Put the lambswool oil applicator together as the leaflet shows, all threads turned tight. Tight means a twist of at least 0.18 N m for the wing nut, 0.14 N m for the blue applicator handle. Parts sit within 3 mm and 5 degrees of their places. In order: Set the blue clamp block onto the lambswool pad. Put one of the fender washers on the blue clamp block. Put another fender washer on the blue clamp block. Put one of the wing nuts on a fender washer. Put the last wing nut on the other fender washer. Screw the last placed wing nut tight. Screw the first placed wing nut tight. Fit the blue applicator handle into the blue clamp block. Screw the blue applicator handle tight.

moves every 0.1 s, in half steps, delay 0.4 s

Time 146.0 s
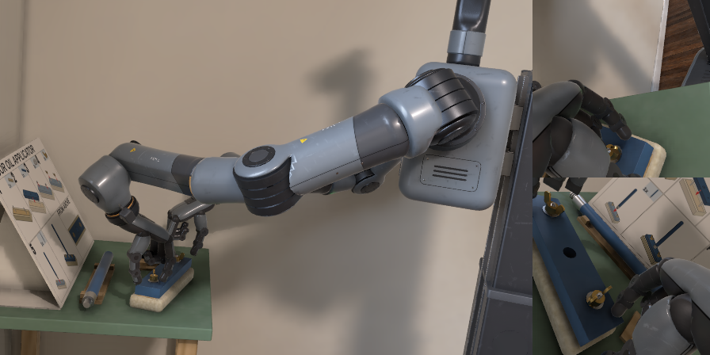C511 R468614600497600499408497460022t517520623i526573625m506544575r487540567e573565647 L456610548500600500426500433022t517480623i526427625m506456575r487460567e509545491

L492504509
Ri500496499 L494504508
hold
hold
hold
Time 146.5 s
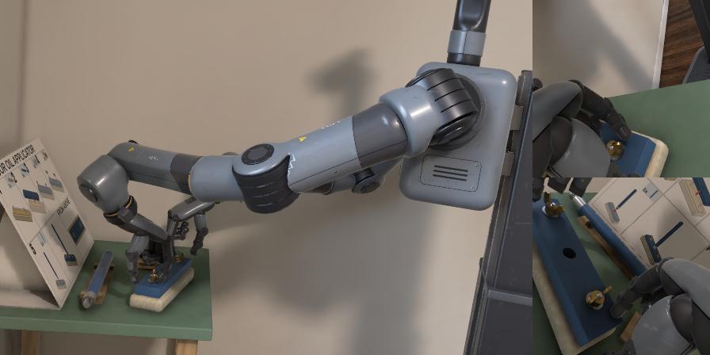C511 R468614600497600499408496460021t517520623i526572626m506544575r487540567e573565647 L456611549500600500426500433022t517480623i526427625m506456575r487460567e509545493

L495500509
L494500516
L494500513
hold
Ri500496500
hold
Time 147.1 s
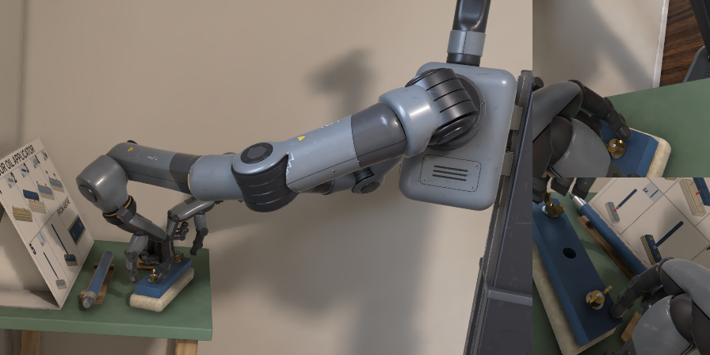C511 R468614600497600499408497460022t517520623i526573625m506544575r487540567e573565647 L455611550500600500426500433022t517480623i526427625m506456575r487460567e508544495

R509526502
R510506501
R512484489504504493500
R513472453502510494500 L499502502
R518468419501518496500i500501500
